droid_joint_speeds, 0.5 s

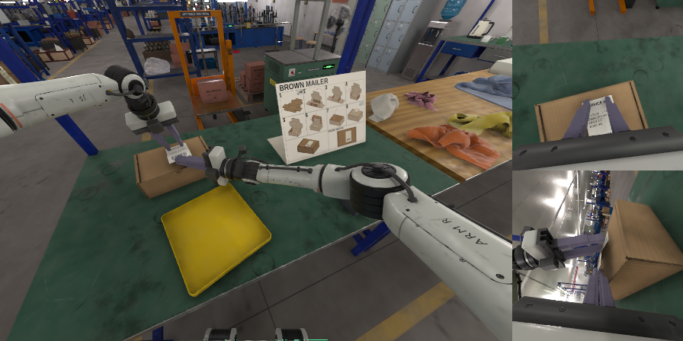R joints 72 0 -105 56 46 22 -57, 574 255 99, 30 95 -8, -2 -8 -100, 0. L joints 98 39 -104 67 -90 67 53, 661 305 98, 33 0 -94, 38 -91 13, 37. Torso joints 333. Base. Head 0 46. Camera 149 -1 483, 70 0 -72, 0 -100 0

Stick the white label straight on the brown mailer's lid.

[0.03, 0.00, -0.04, 0.03, 0.12, -0.01, -0.07, 0.89, 0.00, 0.00, 0.00, -0.01, 0.00, 0.00, -0.01, 0.71, 0.001, 0.000, 0.000, 0.000, 0.00, 0.00]
